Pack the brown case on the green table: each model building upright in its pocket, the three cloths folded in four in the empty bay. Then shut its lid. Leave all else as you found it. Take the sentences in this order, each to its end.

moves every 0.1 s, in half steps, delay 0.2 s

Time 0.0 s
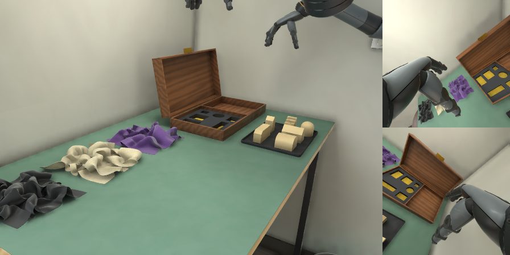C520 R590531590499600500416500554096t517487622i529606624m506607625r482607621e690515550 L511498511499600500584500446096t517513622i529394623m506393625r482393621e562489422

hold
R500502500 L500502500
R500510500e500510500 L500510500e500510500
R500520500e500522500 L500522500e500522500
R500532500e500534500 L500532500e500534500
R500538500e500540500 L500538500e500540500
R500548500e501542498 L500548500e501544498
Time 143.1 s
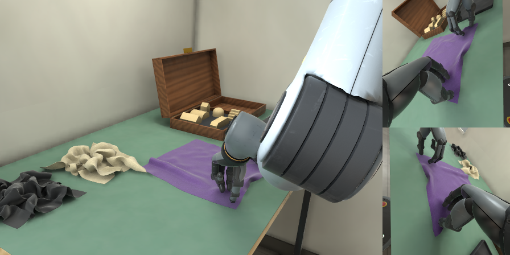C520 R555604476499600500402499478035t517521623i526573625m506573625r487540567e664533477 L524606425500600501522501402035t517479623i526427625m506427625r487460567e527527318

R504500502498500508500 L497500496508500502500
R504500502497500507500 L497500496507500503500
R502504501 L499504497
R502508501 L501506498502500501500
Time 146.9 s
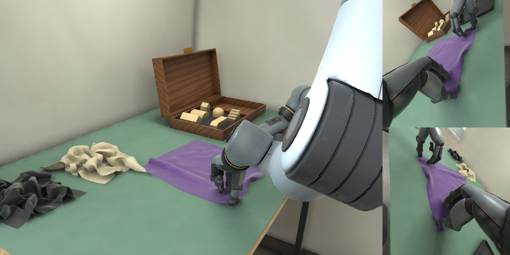C520 R555605476492600498403492478034t517521624i526571625m506571625r487540567e666532478 L523607425498600507522508403030t516479624i525433625m506431625r487460567e531527316

R494504499t503533491i499488496m500488495 L498502508t501481495i499509498m500507497
R492502498i499489497m500490496r500500497 L497502507t501487497i500506499r500500497
R495502497t498487504i500506502m500506503r500500503 L499502506t499508502i501494501m500497501r500500502
R496502498r500500503 L500502504r500500503
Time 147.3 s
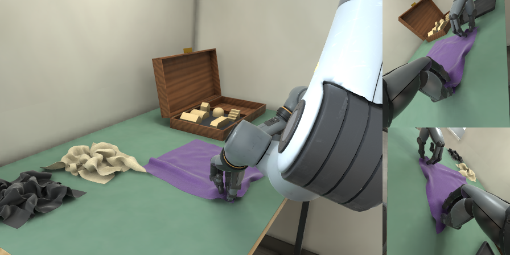C520 R554606476492600498403492478004t518540619i525560623m506561622r487540564e665533478 L523607426498600508522508403010t517465622i525440624m506437623r487460564e531528317

R500498500 L499500497t499511503m500495502
L500500496t500506501
Rt500494501 Lt500505501
R502502501t500494501 Lt500505501
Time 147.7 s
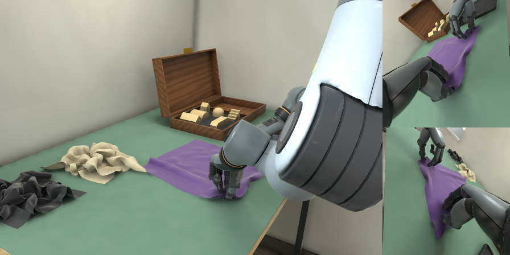C520 R553606475491600498403491478017t517532623i525565625m506566625r487540566e664533478 L522607427498600508522508403018t517469623i525434624m506435624r487460566e531529317

Rt500494501 Lt500505501
Rt500494502 Lt500500501i500503500m500503500
Rt500494502 L499502502498500499500t500497500i500504500m500504500
Rt500494501 Lt500496500i500504500m500505500
Rt500493501 L497504505498500499500t500495500i500505500m500505500
L498502508498500499500i500504500m500505500
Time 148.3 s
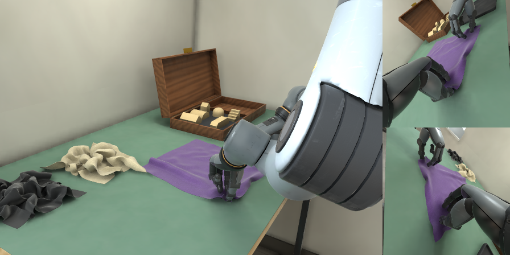C520 R553606475491600498403491478021t517529624i525566625m506566625r487540566e664533478 L522607427498600507522508403018t517470624i525436625m506436624r487460567e531528317

L498502508497500501500t500494500i500505500m500505500
L497502507498500499500t500492499i500505500m500505500
Rt499495501 L497502505t500492499i500505500m500505500
Lt500492499i500505500m500505500
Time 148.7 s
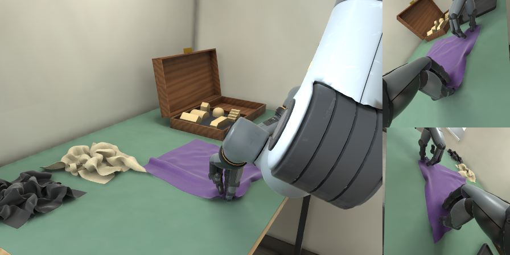C520 R553605475491600498403491478023t517527624i525566625m506566625r487540566e664533478 L522607428499600505522506403011t517469624i525441625m506442624r487460567e529529318

Lt500494500i499505500m500505500
Lt500494500i499505500m500505500
Lt501493500i499506499m500505500
Lt501490497i499506498m500505498
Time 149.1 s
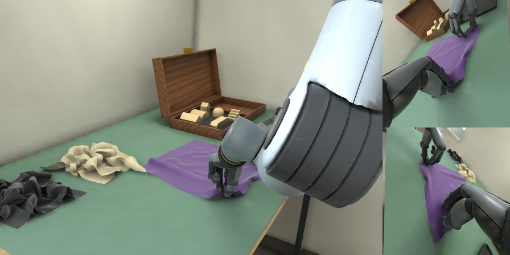C520 R553605475491600498403491478023t517527624i525566625m506566625r487540566e664533478 L522607428499600505522505403000t516463624i524446625m506448625r487460567e528529319

Rt499495500 Lt503477492i499513495m500512494r500500497
Lt504467485i498518492m500517490
Lt505465484i498519492m500518490r500500497
Lr500500497
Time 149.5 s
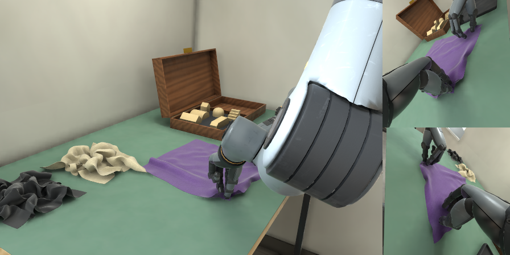C520 R553605475491600498403491478022t517527624i525566625m506566625r487540566e664533478 L522607428499600505522505403000t516463625i524448625m506449626r487460566e528529319

Lr500500497
Lr500500497
Lr500500497
Rt499496501
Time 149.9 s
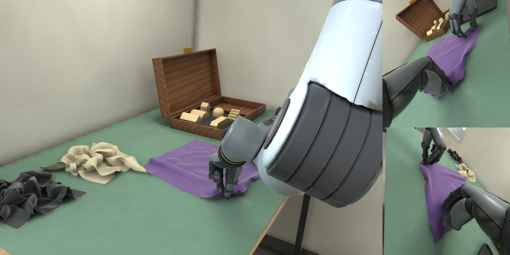C520 R553606475491600498403491478023t517527623i525566625m506566625r487540566e664533478 L522607428499600505522505403000t516462625i524449625m506450626r487460562e528529319

L500500500r500499497
L500498500
Rt499496501 L500494500
L499488502r500499499
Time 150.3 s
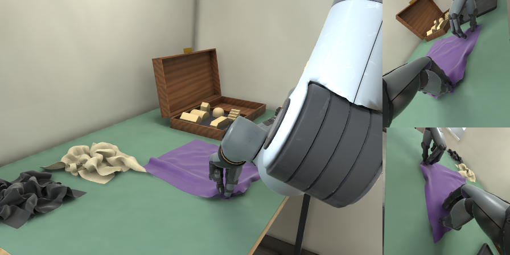C520 R553606475491600498403491478023t517527623i525566625m506566625r487540566e664533478 L522607428499600505522505403000t516462625i524449625m506450626r487459559e529529319

L499484502
L499482502r500499499
L500484500
L500484500
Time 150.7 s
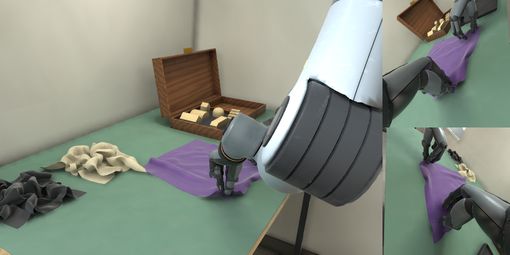C520 R553605475491600498403491478023t517527624i525566625m506566625r487540566e664533478 L522605428499600505522505403000t516462625i524449625m506450626r487458557e528528319

L500484500
L500486500
L500490500
hold
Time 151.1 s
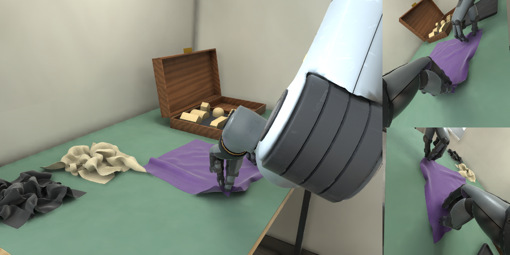C520 R553605475492600498403491478023t517527624i525566625m506566625r487540566e664533478 L522601428499600505522505403000t516462625i524449625m506450626r486457556e527526318

hold
hold
hold
Rt499497501
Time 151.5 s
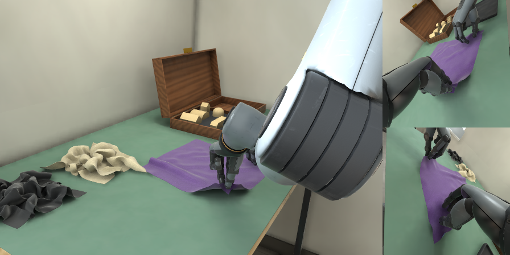C520 R553605475492600498403491478023t517527624i525566625m506566625r487540566e664533478 L522600428499600505522505403000t516462625i524449625m506450626r486457556e527526317

R502502501t499491501i500505500m500505500
R502496501t499490501
R502490501t499489500
R504484502t500495500
R509486504499500502500t501502499
R517492506500500504500t501505499
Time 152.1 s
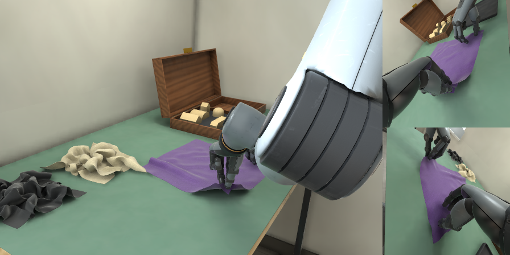C520 R553604475492600498403491478036t516519625i526571625m506571625r487540566e665533478 L522600428499600505522505403000t516462625i524449625m506450626r486457556e527526317

R521500508500500504500
R516506508498500504500
R513512506499500502500
R505514503
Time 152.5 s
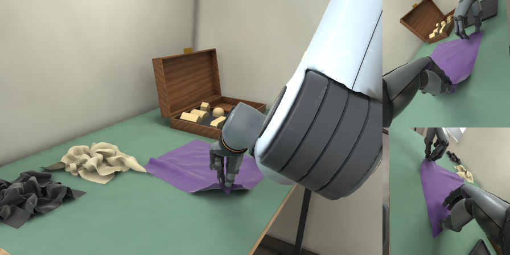C520 R556603477489599498403489478034t517521623i526571625m506571625r487540566e668529479 L522600428499600505522505403000t516462625i524449625m506450626r486457556e527526317

R500510500
hold
hold
hold
